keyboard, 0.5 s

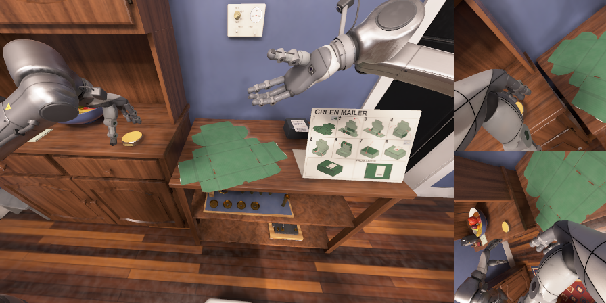R 77 113 383, -97 -2 -26, -15 85 50, 104, tips 9 -10 133, 25 112 135, 6 113 135, -11 113 131. L -323 290 429, -1 100 0, -7 0 -100, 104, tips 9 10 133, 25 -112 135, 6 -113 135, -11 -113 131. Base. Camera 1365, 0 67 75, 100 0 0

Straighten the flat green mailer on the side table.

R> d8 r47 w108 k42 e27 j37
